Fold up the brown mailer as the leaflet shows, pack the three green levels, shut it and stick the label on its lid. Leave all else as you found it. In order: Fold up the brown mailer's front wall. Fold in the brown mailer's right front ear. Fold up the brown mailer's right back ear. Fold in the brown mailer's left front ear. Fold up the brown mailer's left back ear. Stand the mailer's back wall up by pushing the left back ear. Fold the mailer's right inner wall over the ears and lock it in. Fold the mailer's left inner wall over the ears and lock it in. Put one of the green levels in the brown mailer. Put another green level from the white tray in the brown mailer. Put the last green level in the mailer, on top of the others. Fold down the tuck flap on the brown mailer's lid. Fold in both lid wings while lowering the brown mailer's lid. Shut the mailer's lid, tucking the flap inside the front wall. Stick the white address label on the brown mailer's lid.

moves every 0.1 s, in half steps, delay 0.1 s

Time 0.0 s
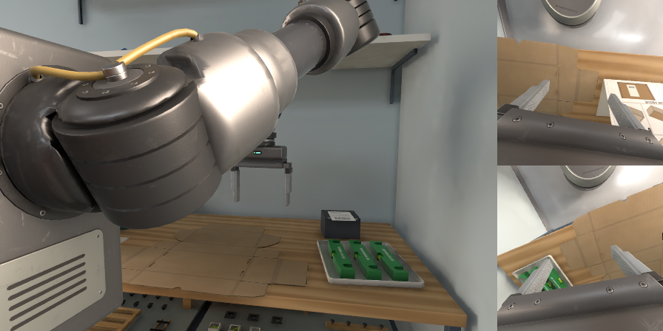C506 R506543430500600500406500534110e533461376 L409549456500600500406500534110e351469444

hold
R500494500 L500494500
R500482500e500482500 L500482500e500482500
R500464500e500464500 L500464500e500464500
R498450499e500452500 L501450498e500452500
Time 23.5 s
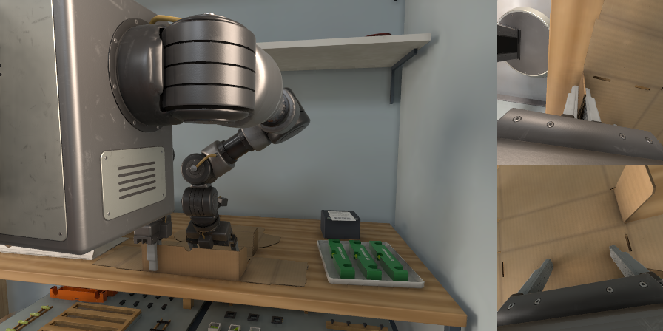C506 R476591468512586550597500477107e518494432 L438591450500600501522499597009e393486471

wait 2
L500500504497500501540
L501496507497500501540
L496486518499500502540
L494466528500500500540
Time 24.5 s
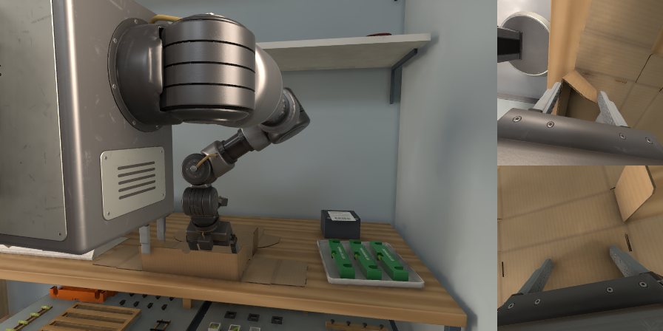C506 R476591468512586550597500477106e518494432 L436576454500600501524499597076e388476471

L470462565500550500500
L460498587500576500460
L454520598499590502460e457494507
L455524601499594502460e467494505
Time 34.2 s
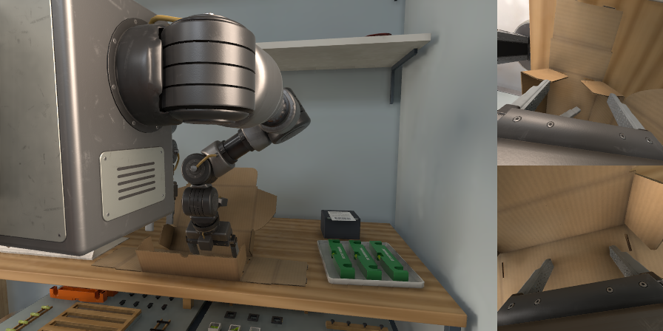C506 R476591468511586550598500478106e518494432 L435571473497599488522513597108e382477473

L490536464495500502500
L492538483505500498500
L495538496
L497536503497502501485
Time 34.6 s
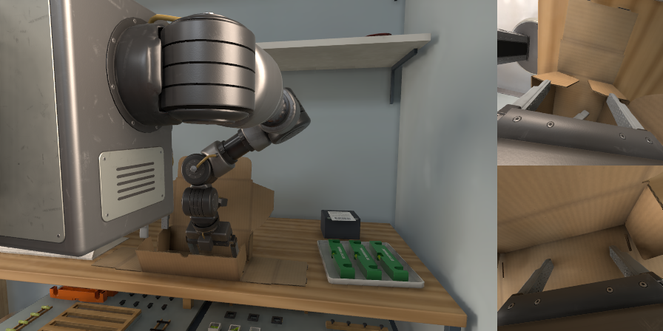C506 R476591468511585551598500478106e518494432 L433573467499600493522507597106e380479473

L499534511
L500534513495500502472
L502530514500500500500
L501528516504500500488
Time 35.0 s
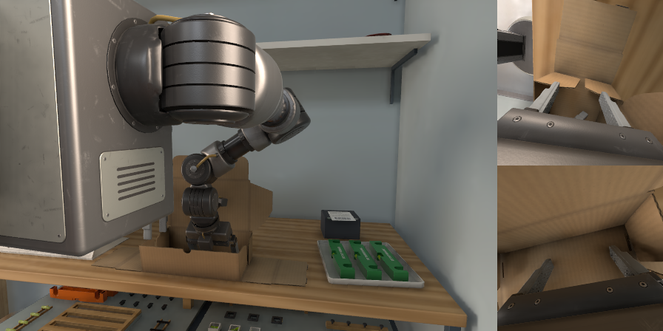C506 R476591468511585551598500478106e518494432 L434574468499600494522506597074e380480473

L501530516505500498500
L501526516505500498493
hold
L501522512499500502500
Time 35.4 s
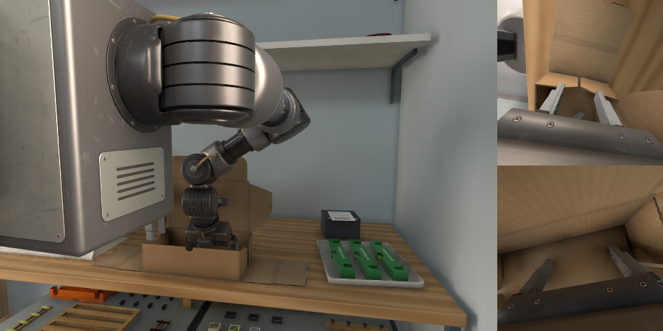C506 R476591468511585551598500478106e518494432 L434576469501600500522500597056e379481474

hold
hold
R504506502
R504480502495500502460
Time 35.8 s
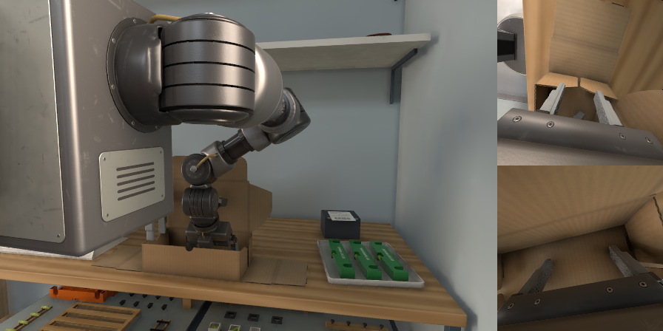C506 R476591468511585551598500478106e518494432 L434576469500600500522500597055e380481474

R508438502496500500460
R518404499497500501460
R538402494497502501460
R560418490496502500460e558422470
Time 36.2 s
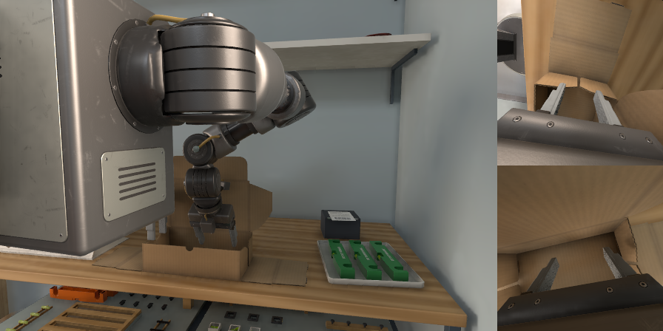C506 R478577467511586549598500478077e521485431 L434576470500600500522500597054e380480474

R586452485493500501460e580446456
R603484482490500502460
R613502480488500503462
R616504479488500503468
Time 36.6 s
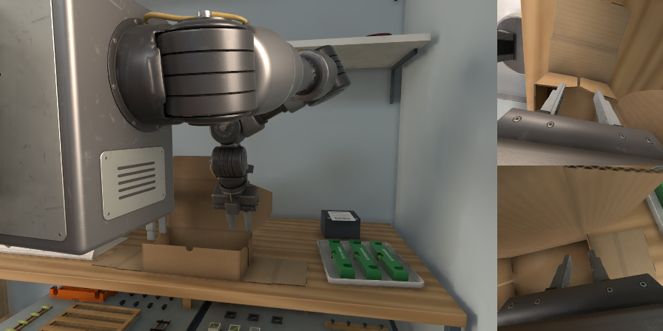C506 R496568463510589545597500477026e537474423 L434576470500600501522499597054e380480474

R613506480488500503500
R610512481486500502500
R602526484480500504500e557506438
R593538486472500507500
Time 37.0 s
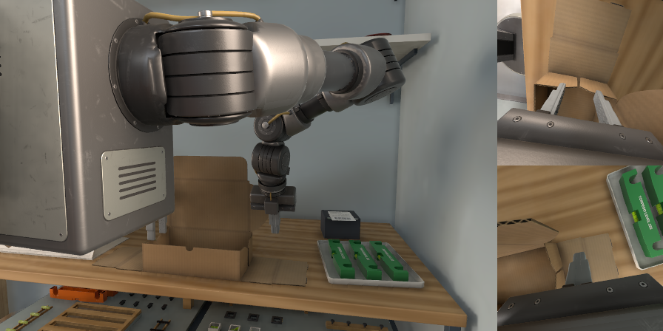C506 R519569458508593536597500478000e557474406 L434576470500600501522499597054e380480474

R583550492467500509500
R575560495465500508500
R572566498464500507500
R565562497464500507500
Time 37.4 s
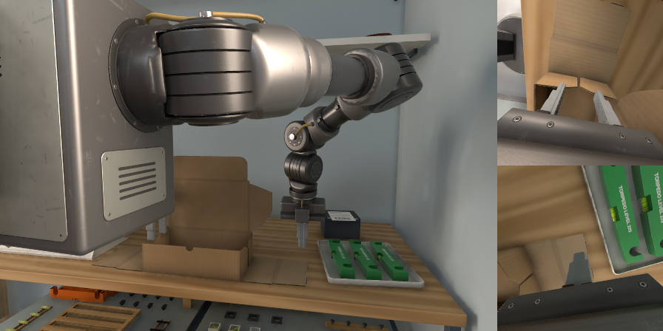C506 R536579455503599514597500478000e562478401 L434576470500600501522499597054e380480474

R542540500475500506500
R516516503
L497522505
hold
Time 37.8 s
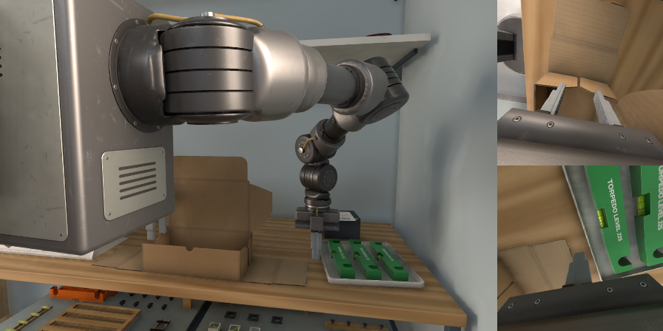C506 R544586455499600500597501478000e558483406 L434576470500600501522499597054e380480473

hold
hold
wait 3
R496524509498498499500
R490542513
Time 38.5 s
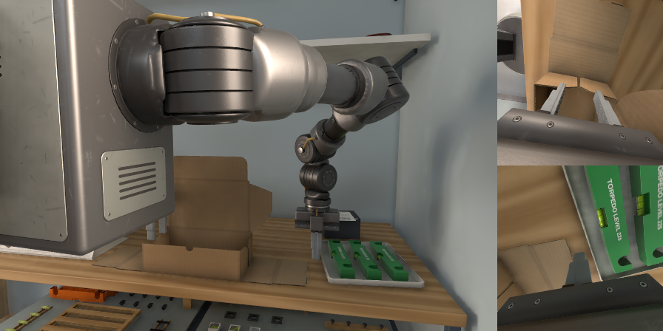C506 R544586455500600500597500478000e559483406 L434576470500600501522499597054e380480474

R489544510500498500500
R492530507
R493516506
R492508507
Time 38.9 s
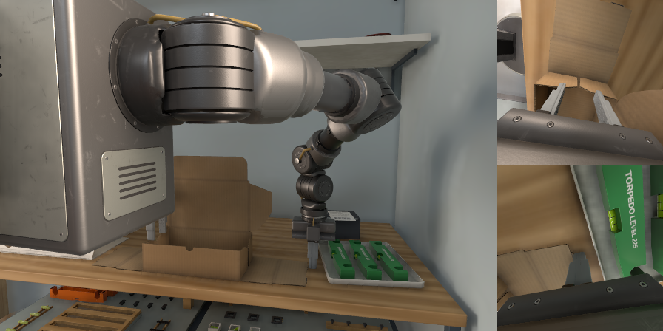C506 R542593456500600500598500479000e556488408 L434576470500600501522499597054e380480474

R488506508
R482506509
R485502508
R485496508
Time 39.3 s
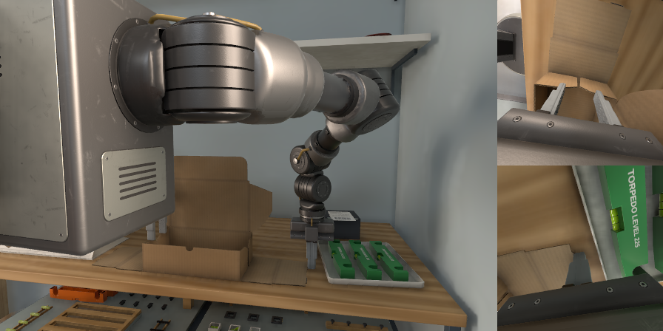C506 R541593456501600500598499478000e556488409 L434576470500600501522499597054e380480474

R483482508
R481468509
R476462509e497466501
R473460510e496468505 Le500510500
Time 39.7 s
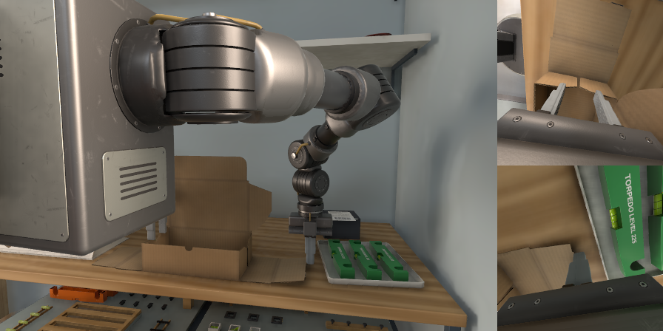C506 R540589456501600500598499478000e556486409 L434576470500600501522499597054e380480474

R468464512
R463468514
R461476513
R458480514499498506500
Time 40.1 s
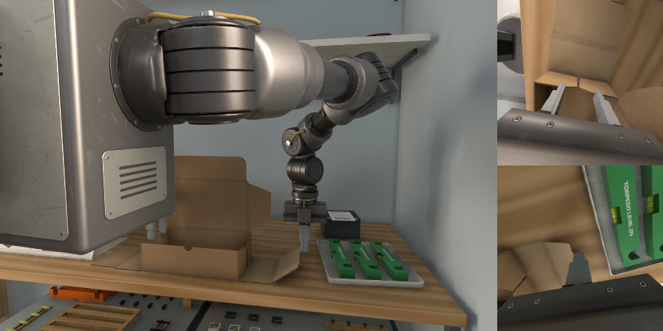C506 R536581457502600500598499478000e555480410 L434576470500600501522499597053e380480473

R461494513503498517500
R466508511507500528500
R472516507513500533500
R480514506521502532510
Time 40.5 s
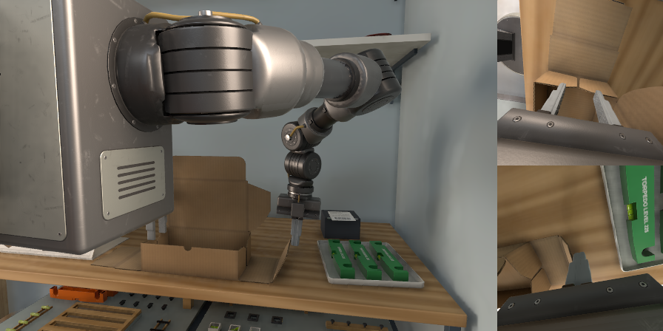C506 R529579459490599503597511479000e556479408 L434576470500600501522499598053e380480473

R487500505527504528500 L499522502
R492492503528506524518
R488478503532508521500
R480466506532510517509
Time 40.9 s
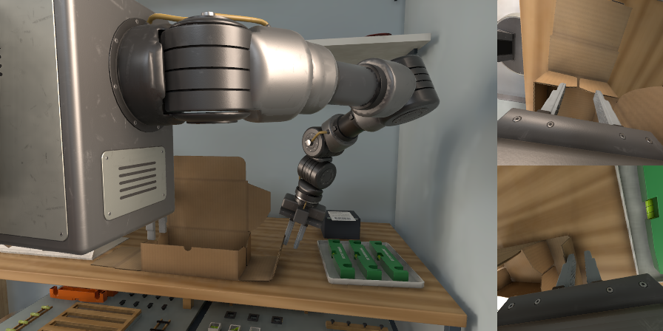C506 R527578459472593522592532480018e567485395 L434576470500600501522499598053e380480473

R465458508532512508500
R454458509529512500510
R446466512527512495500
R442474515524510496509e497502507
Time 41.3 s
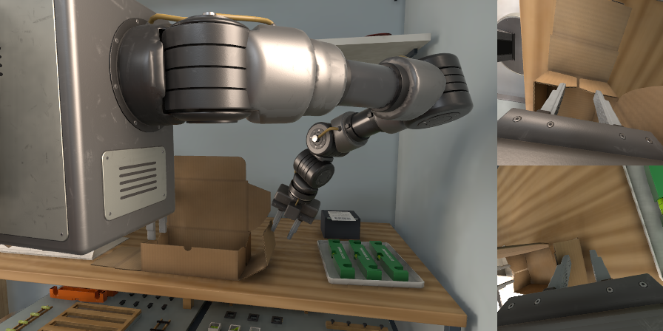C506 R519569460471585545589541481036e574486384 L434576470500600501522499598053e380480473

R438486515514506498500e487500529
R437496517505502498509e478498547
R437506517500500500500e471500553
R441516519500500500508
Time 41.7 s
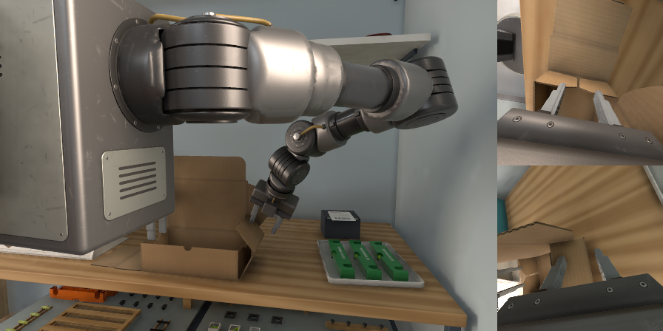C506 R507566462475580554589541481054e571487388 L434576470500600501522499598053e380480473

R444526516
R451534515498498499493
R469536510497498497500
R486538507495500491485 L499522502497500501503
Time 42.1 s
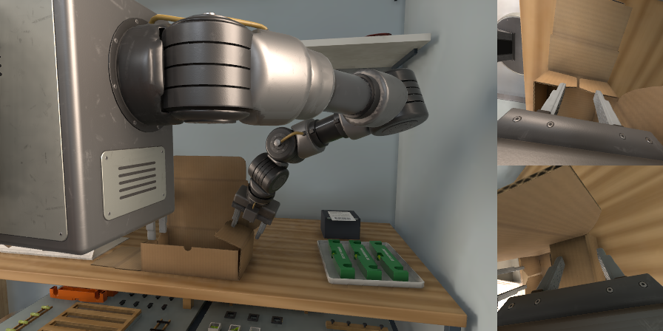C506 R496571465475580554589540481056e565490398 L434576470500600501522499598054e380480473

R498538504494500484500 L499518502
R503542503493500477490 L497514501497500501505
R506540501492500470500 L497510501
R508538502491500467490 L497508501
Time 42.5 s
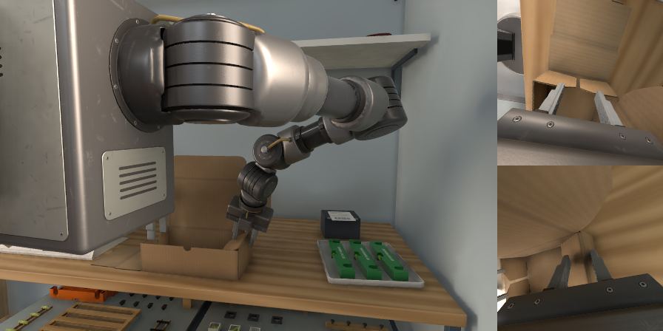C506 R495578465486585551594528479038e559492405 L434575470500600501522499598058e380479473

R511532501491500467489
R511528501494500471490 L497508501
R516520499496500476487
R516518499495500482490
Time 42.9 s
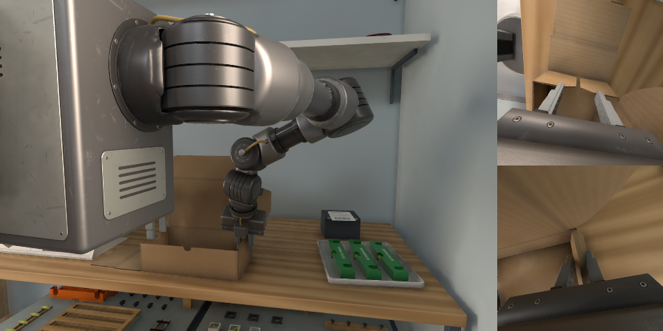C506 R497583464505588548598506479020e547490416 L434575470500600501522499598059e380479473

R513516500496500489491
R511516501e489502506
R508518502e497506501
R509520500e500506500
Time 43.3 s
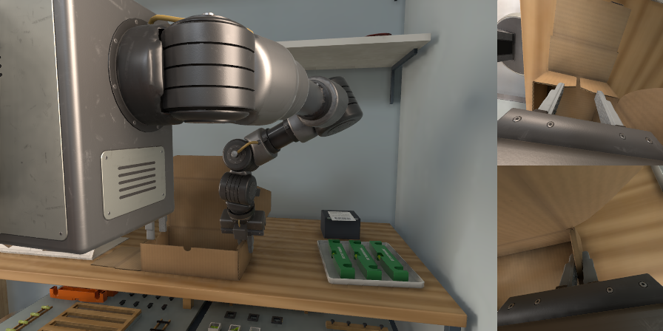C506 R498584464510588547598500479011e543490420 L434575470500600501522499598059e380479473

R509526500e499516497
R509528500498500499496
R506530501497500501508
R506536501
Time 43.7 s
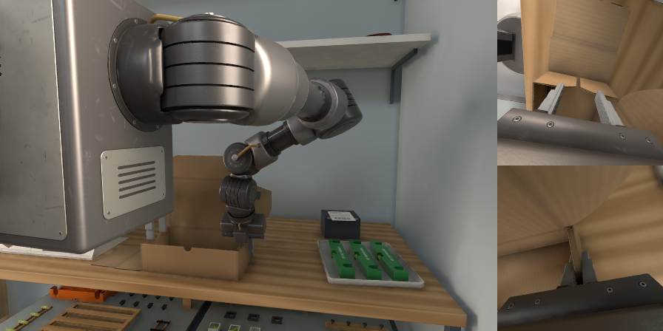C506 R498586464510588547598500479009e543491420 L434575470500600501522499598059e380479473

R506534501497500501490
R506528501
R502498505 L503502503500500500500
R502496505
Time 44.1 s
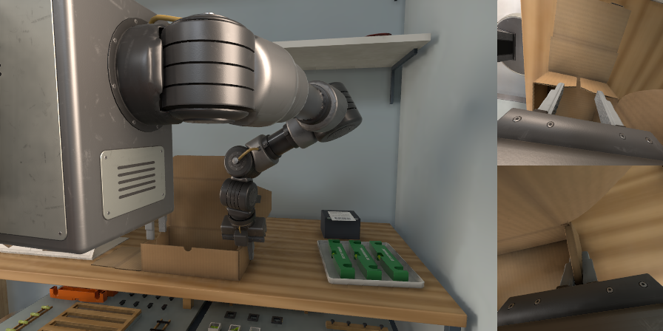C506 R498589464510589544598500478010e543493420 L434575470500600501522499598059e380479473

hold
hold
hold
hold
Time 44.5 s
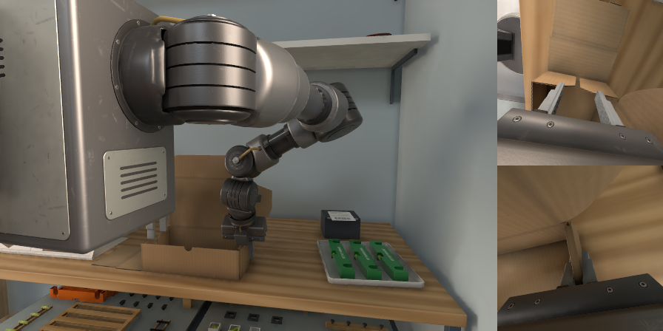C506 R499588464510589545598500479009e543492420 L434575471500600502522498598059e380479473

hold
R501506498 L498508495496500500500
R503510495507500499500 L495510491496502500500
R503514495
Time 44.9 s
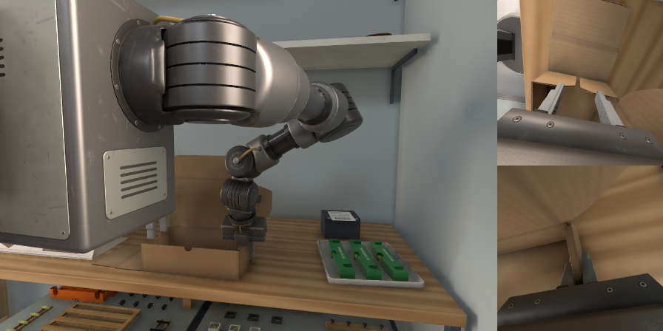C506 R499589464509589544598500479009e543492420 L434575471500600501522499598059e379479473

R503518497
R504520500 L497508497497500501500
hold
R504522500
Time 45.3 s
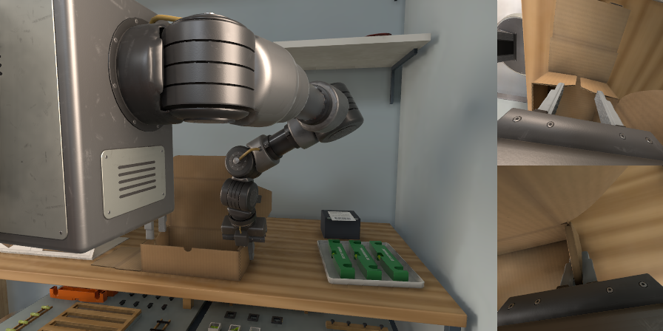C506 R498589464509589545598500479009e543493419 L433575470500600500522500597059e379479474

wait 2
R504524500
R504526500
R504528500
hold
R504530500
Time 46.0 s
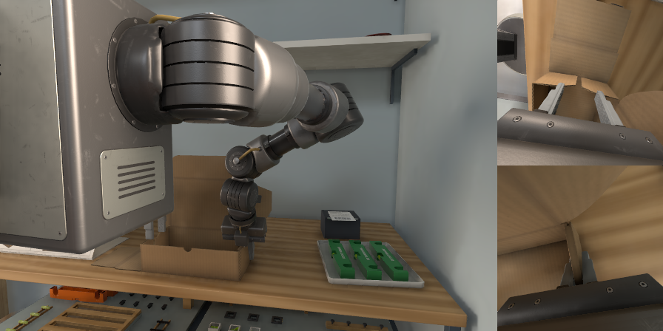C506 R498589464509589545598500479009e543493419 L433575470500600500522500597058e379479474

L502510501
hold
hold
R503528499505500498510
R502526501505500498504
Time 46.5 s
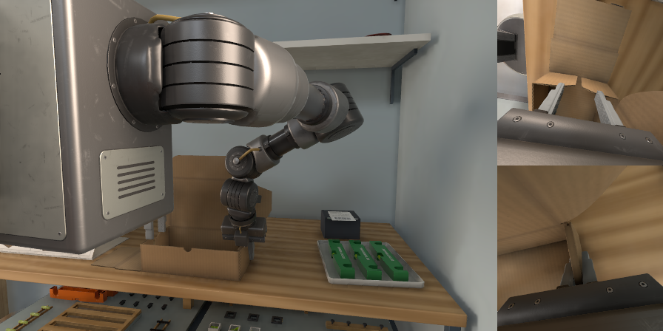C506 R498589464509589545598500479009e543493419 L433575470500600500522500597058e379479474

hold
hold
hold
hold
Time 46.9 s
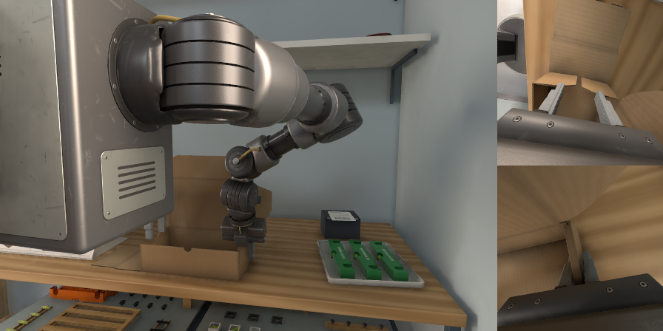C506 R498589463509590543598500479013e543493419 L433575470500600500522500597058e379479474

hold
R504516502511500496500 L502494501
R504510502 L502480501500500500497
R503504503 L502468501500500500497
R504500502 L499468502500504500487
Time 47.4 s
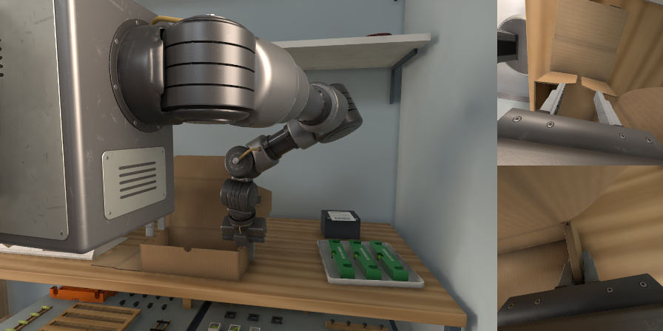C506 R498589463509590544598500479013e543493419 L433572470500600500522500597055e379478474

R518502495510502498500 L487480509500524500500
R534504489507504499500 L472494518500546500474
R544506485 L466504522500554500500
R546506486503504499500 L467510524500554500485e475490502
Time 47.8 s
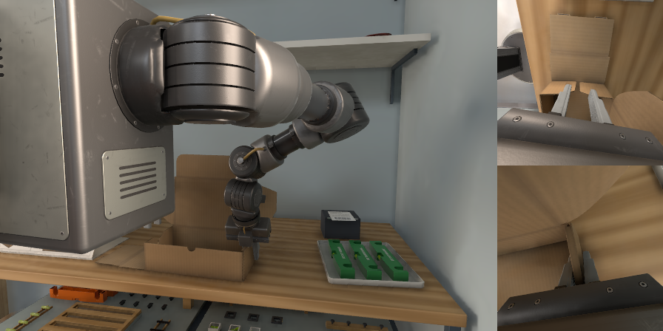C506 R502588462511588546597500477013e545493417 L429569472500600500543500590030e375474474

R547508484503504499500 L473516525500558500500
R547508484503504499500e533498471 L475520526500564500494
R547508484503504499500 L477528527500574500500
R547508484503504497500 L479532530500584500496
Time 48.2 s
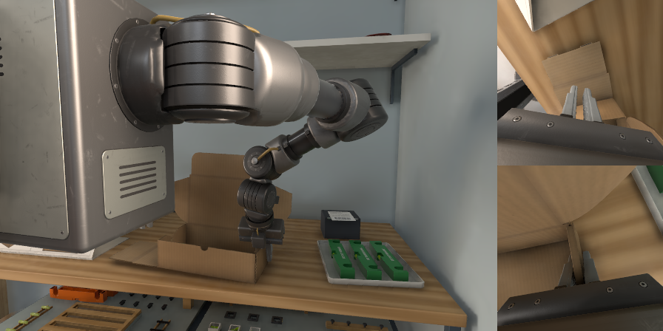C506 R511588459512588545596500474014e552492412 L423572477500600500577500564012e371473474

R547508484 L477542536500592500500
R544508485503502499497 L474548541500594500493e495512502
R529508489503502499509 L471552544500594500500e492520503
R513508495 L473548543501588498500e492530503
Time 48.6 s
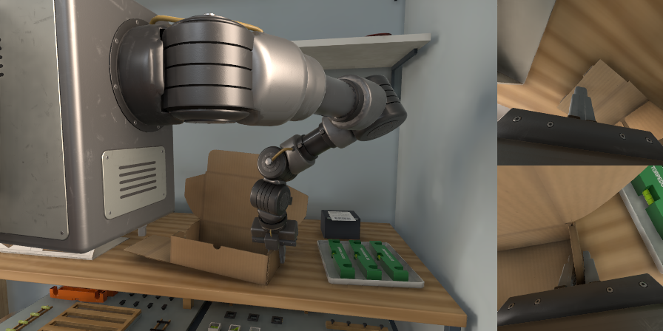C506 R519588457513588545596501471012e558491406 L418581484500600499600500504000e369476474

L480534528501558498500e490526502
hold
hold
hold
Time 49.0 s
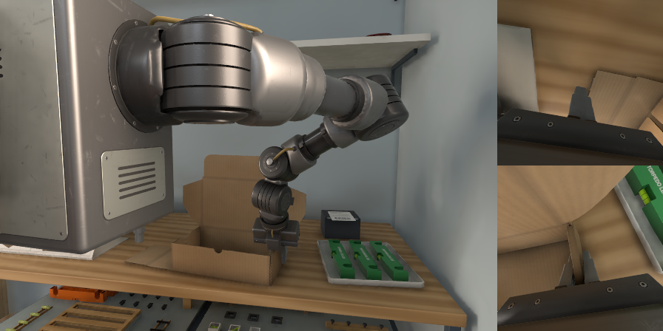C506 R520588456514588545596500470013e559491405 L414587489500600499596499471000e368480475

hold
hold
hold
hold
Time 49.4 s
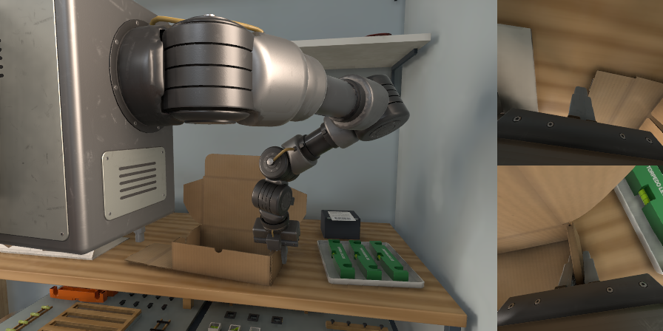C506 R520588456514588545596500470013e559491405 L415586489500600500596500471000e368480475

hold
L502498496
hold
hold
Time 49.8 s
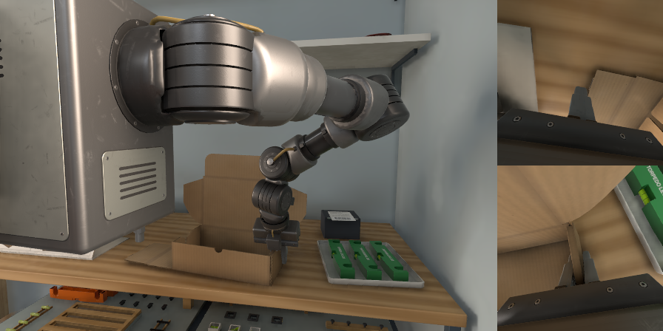C506 R520588456514588545596500470013e559491405 L415586489500600500596500471000e367480475

L502500501
hold
hold
R502508501503502499497 L510520511499504502500
R499508502503504499500 L515538520499506502500
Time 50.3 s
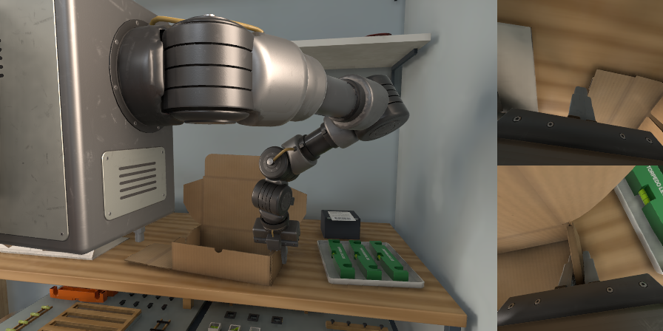C506 R520588456514588545595500470013e559491405 L415586489500600500596500471000e367479475

L515540516
R501506503 L510528507
L507514499
R501506503505502498497 L508506497
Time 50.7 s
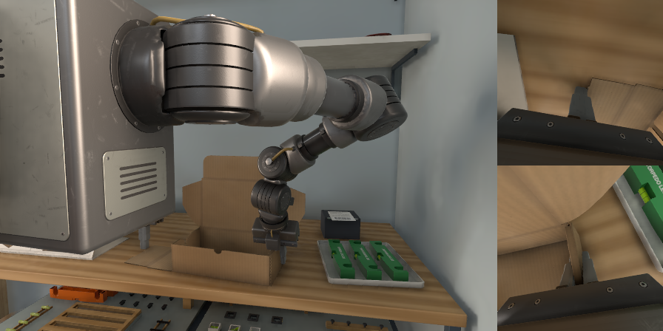C506 R520588456514589544595500469010e558491406 L418593491500600499595500469000e372485475

L512502497
L515502496
L516498494
R499506502504500500500 L516492494
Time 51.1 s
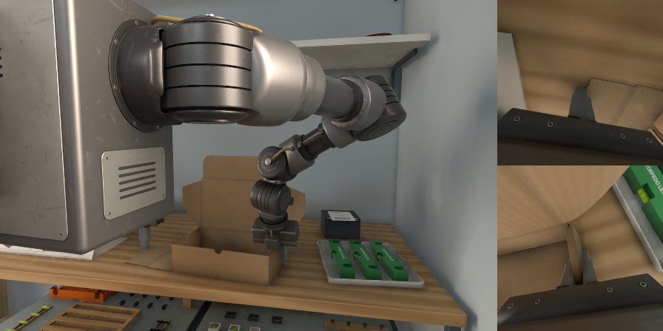C506 R520588456515588544595500469010e558491406 L418593491499600500595501469000e374485474

R498506504 L516478494
L518466495
L523460493
L526460492
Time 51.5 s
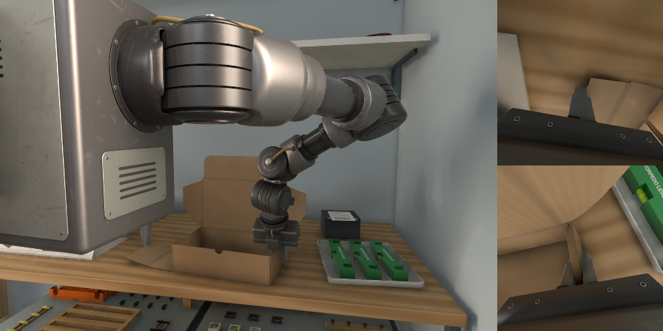C506 R520588456515588544595500469010e558491406 L419588491498600500595502469000e374483474

L531462490
L534466489
L539472487
L540480485498500495500
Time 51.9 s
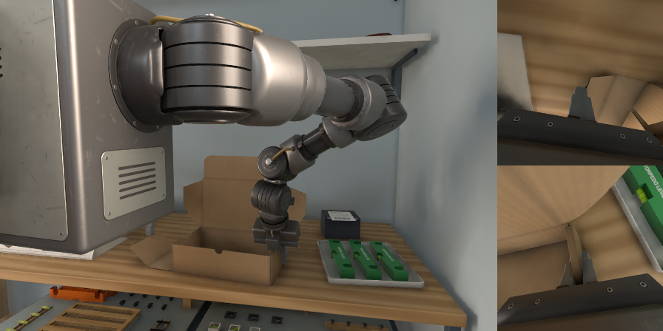C506 R520588456515588544595500468010e558491406 L423580489498600500595502469000e376477474

L539494487494500484500
L534508489491502472500
L527516488495500464500
L522516490502498461510e420526507
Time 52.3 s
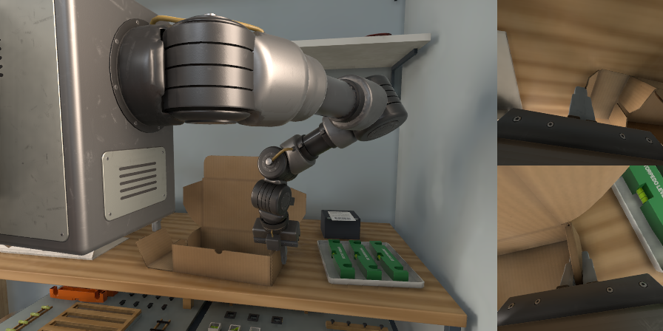C506 R520588456515588544595500468010e558491406 L429577488510599497594490469000e373477474

L518514491509496462500
L511498496512494464518
L511474494516492466500
L519464491519490469509
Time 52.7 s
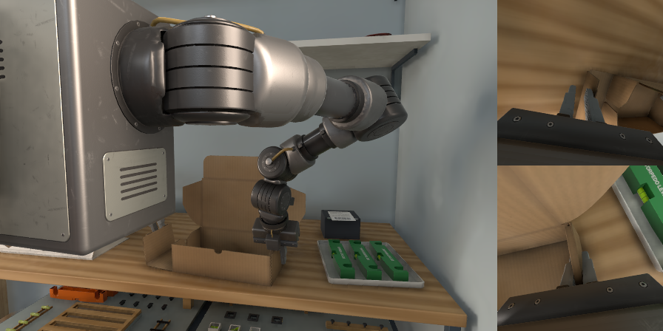C506 R520588456515588544595500469010e558491406 L432578486535593505590468470018e356481475

L533458487522488477500
L545456483525488485510
L553462481525488489500
L556472480524490491509
